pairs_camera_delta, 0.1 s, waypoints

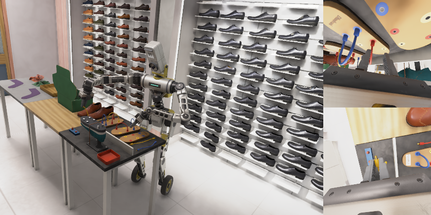R -638 -17 1919, -38 85 38, 61 -8 79, 12. L -246 150 1953, -73 62 29, -14 28 -95, 33. Base. Camera 944, 10 -93 -36

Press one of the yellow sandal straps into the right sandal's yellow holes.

R: position x=+9 y=-24 z=-8 rotation rx=+0.1 ry=+0.0 rz=+0.3 grip=-12 | L: position x=+1 y=+0 z=-1 rotation rx=-0.3 ry=-1.6 rz=-0.9 | base forward=+1 left=+0 turn_left=+0.0
